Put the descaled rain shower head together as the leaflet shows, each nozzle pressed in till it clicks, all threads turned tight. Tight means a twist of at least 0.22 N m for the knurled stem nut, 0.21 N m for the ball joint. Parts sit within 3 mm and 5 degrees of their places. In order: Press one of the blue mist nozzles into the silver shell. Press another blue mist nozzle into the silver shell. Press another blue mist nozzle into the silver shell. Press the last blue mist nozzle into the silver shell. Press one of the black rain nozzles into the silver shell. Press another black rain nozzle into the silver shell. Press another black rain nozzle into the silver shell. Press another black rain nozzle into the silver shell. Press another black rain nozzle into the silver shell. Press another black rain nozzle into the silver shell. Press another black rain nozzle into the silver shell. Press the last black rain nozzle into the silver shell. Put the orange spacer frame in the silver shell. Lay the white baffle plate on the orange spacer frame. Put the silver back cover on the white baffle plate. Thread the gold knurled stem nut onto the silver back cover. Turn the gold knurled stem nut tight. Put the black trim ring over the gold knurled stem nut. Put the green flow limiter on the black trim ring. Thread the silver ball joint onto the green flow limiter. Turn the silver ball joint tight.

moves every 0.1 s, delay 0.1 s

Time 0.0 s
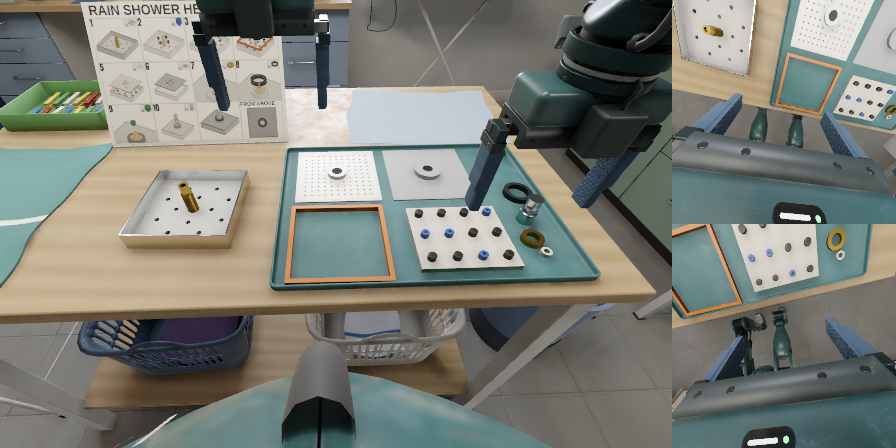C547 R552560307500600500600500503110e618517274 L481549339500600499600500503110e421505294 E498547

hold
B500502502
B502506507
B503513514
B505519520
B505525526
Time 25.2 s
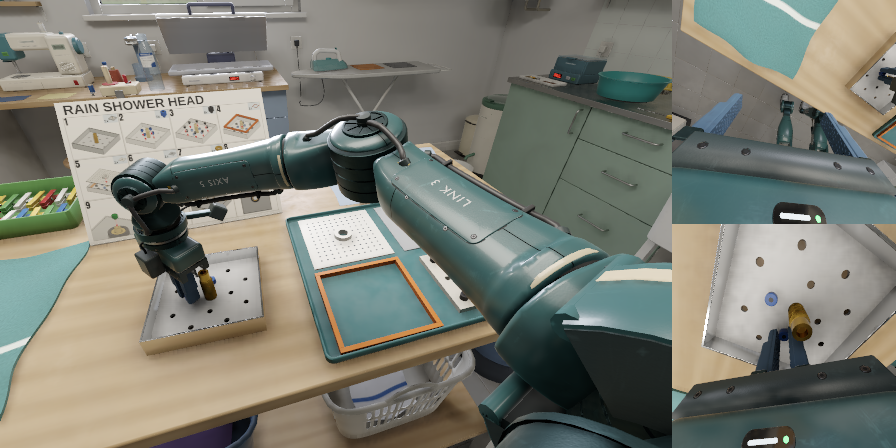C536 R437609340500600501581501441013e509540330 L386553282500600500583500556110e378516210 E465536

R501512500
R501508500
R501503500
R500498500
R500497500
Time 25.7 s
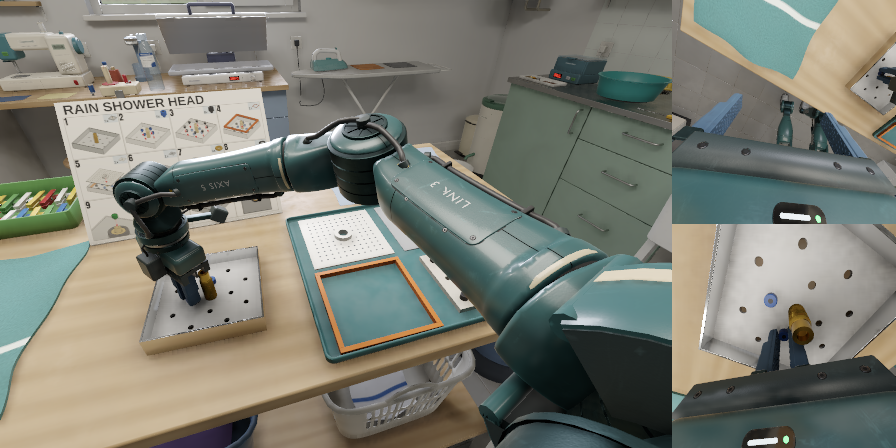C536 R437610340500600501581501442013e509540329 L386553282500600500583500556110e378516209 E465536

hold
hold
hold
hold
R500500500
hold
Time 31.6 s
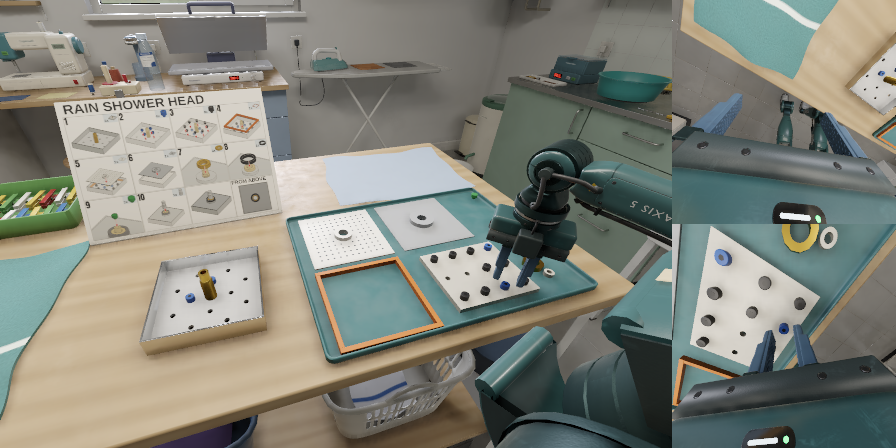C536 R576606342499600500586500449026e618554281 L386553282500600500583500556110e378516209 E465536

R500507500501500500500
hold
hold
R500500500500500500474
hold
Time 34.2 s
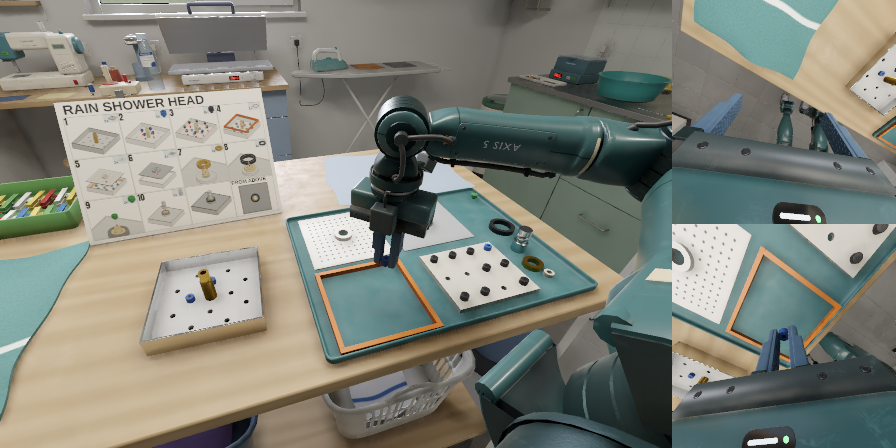C536 R518590338500600500588500452013e590537322 L386553282500600500583500556110e378516209 E465536

R442501495500499500500
R443501495
R442500495500499501500
R442500494500498501500
R443500494
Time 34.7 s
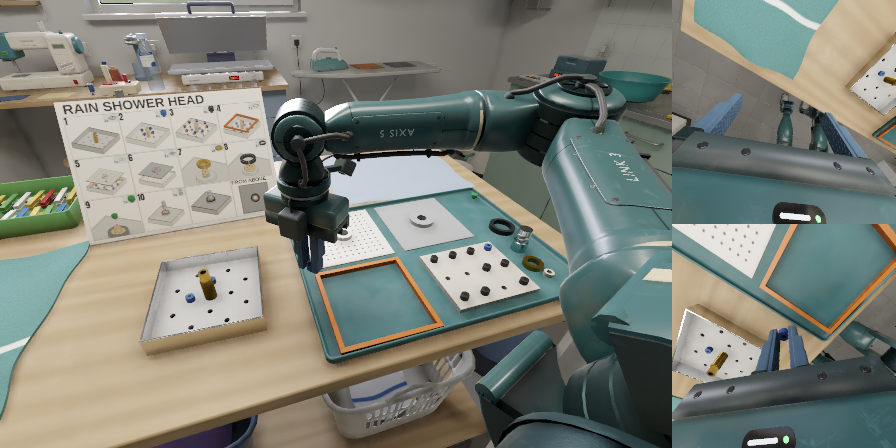C536 R488590336501600501589499454013e561531334 L386553282500600500583500556110e378516209 E465536

R444500495e444494502
R443500495500499501500
R445502495
R451511496500499501500
R460520497
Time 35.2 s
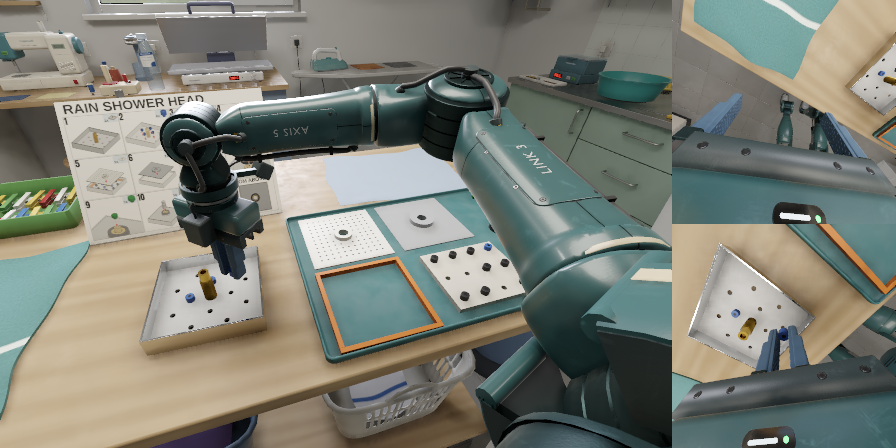C536 R459590334501600501589499455013e532530335 L386553282500600500583500556110e378516209 E465536

R476527499
R491529500
R500523502
R501515501500499500500
R501507501
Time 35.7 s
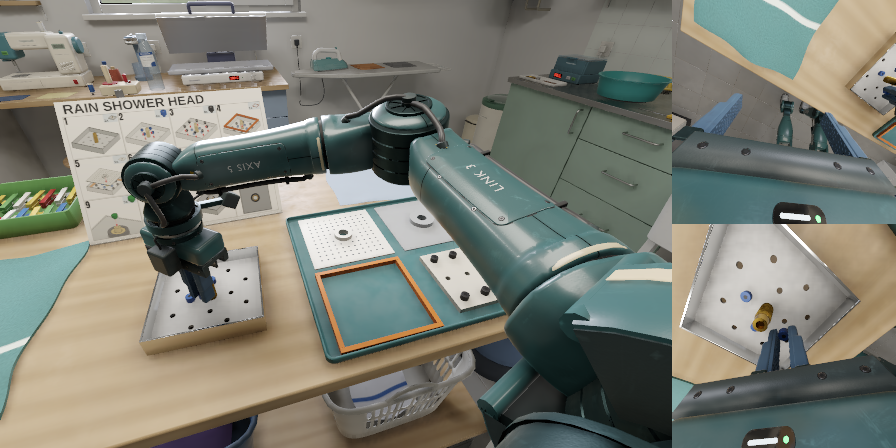C536 R447602333500600501590500456013e520537333 L386553282500600500583500556110e378516209 E465536

hold
hold
R500500500
hold
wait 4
R500506499
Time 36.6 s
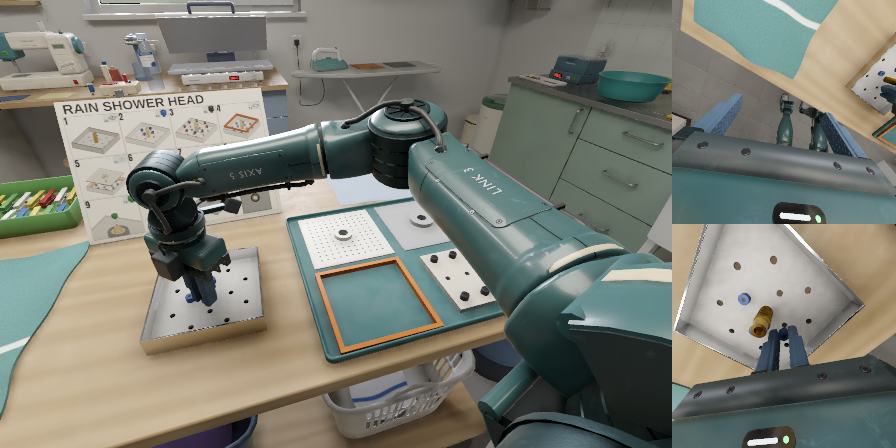C536 R448604333501600501590500457013e520538333 L386553282500600500583500556110e378516209 E465536

R500512499
R500515499
R500513500
R500511500
R501511500
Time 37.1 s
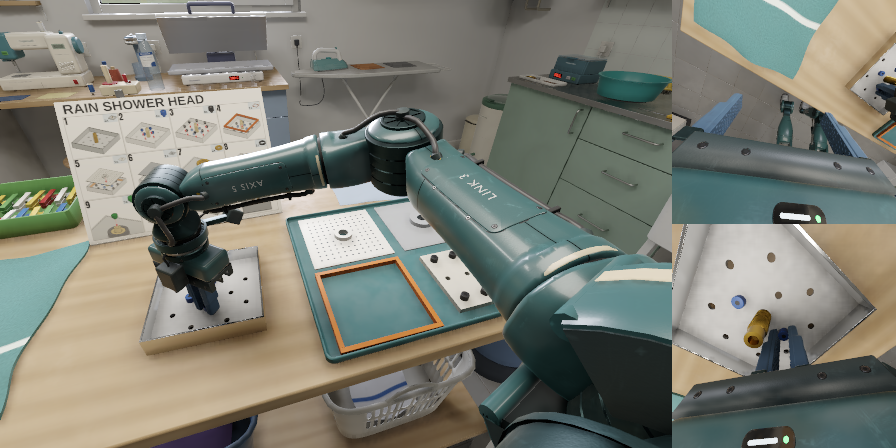C536 R448609333501600501590500457013e520540334 L386553282500600500583500556110e378516209 E465536

R501513500
R501514500
hold
R501509500
R501504500
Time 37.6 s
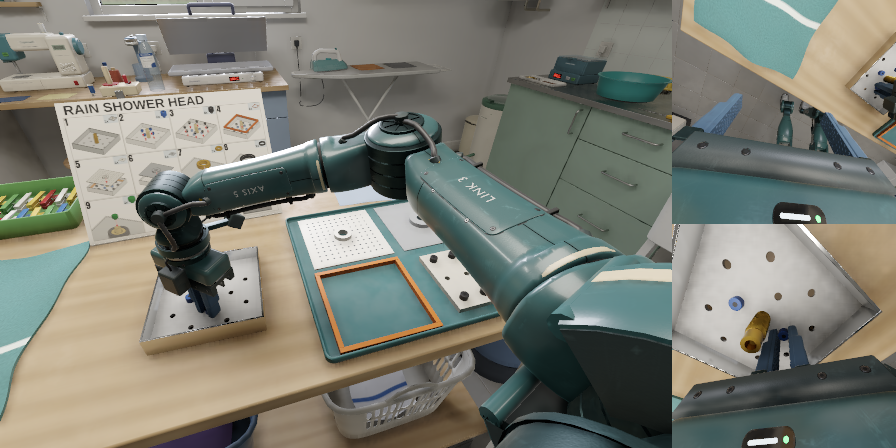C536 R447610334500600501590501457013e520541334 L386553282500600500583500556110e378516210 E465536

R500499500
R500498500
hold
hold
hold
R500498500500500500510
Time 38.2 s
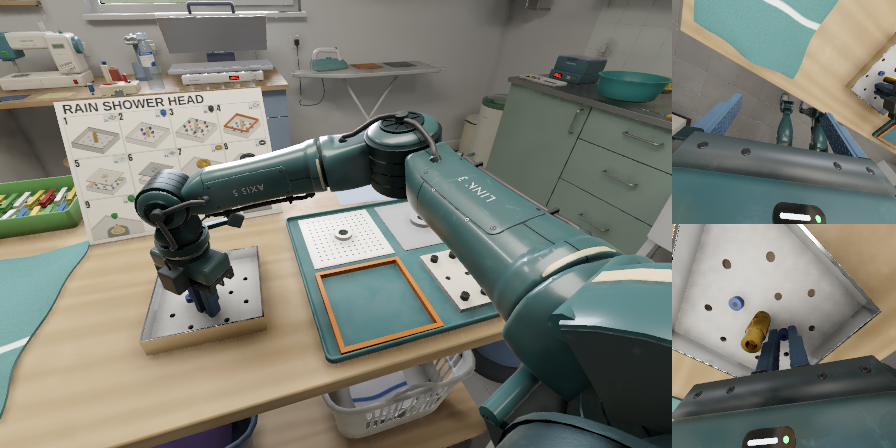C536 R448610333501600501590500457013e520541334 L386553282500600500583500556110e378516209 E465536

R500498500500500500509
hold
hold
R500499500
R500491500
R500480500
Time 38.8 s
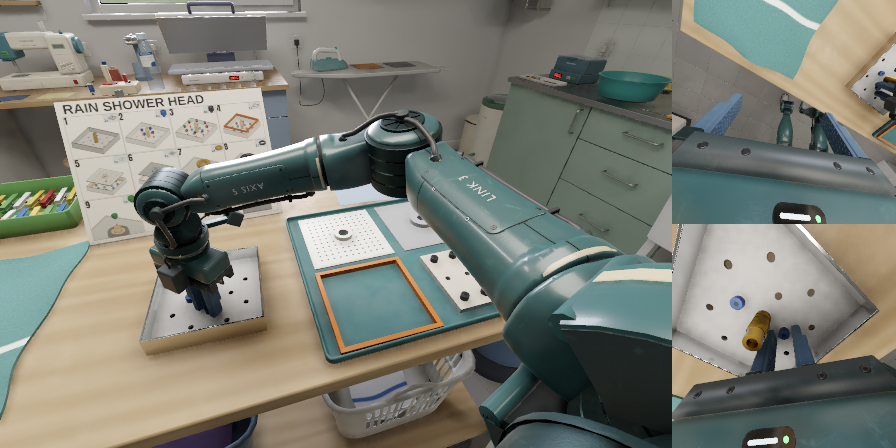C536 R448609333501600501590500457022e520541334 L386553282500600500583500556110e378516209 E465536

R500466500
R504457501500500500503e506475499
R520466506500501500500
R539482512
R551494516500501500500
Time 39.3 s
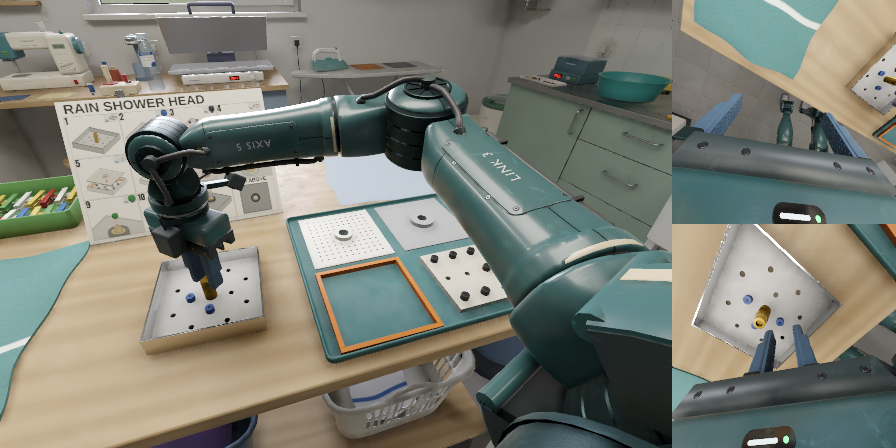C536 R453593335500600501590500456025e524532334 L386553282500600500583500556110e379516210 E465536

R553498516500501500500
R553500516
R554500516500501499500
R554500516
R554500516500501500500
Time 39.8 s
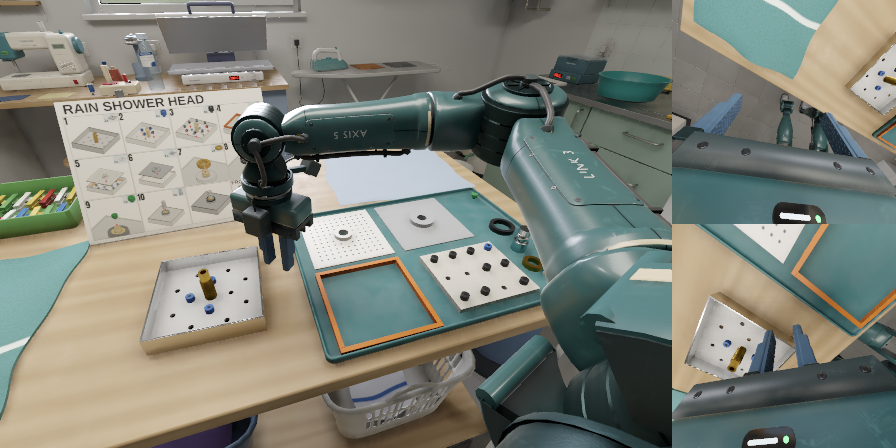C536 R481592342500600501589500455025e551532336 L386553282500600500583500556110e378516209 E465536

R554500516500501500500e549504488
R554500516500501499500e547503485
R553499516500501499500e545504482
R554500517500502499500
R554499517
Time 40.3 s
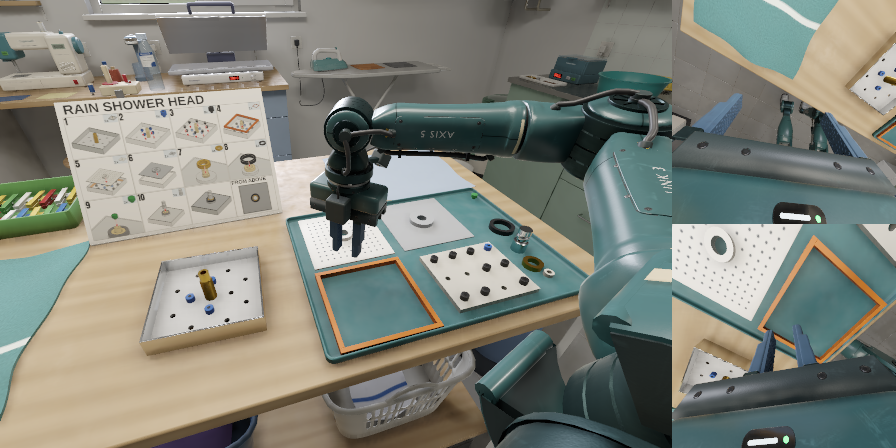C536 R509592350500600501588501453025e577535329 L386553282500600500583500556110e378516209 E465536

R554500516500501500500
R554500515500501500500
R554499515
R554499516500501499500
R553500516
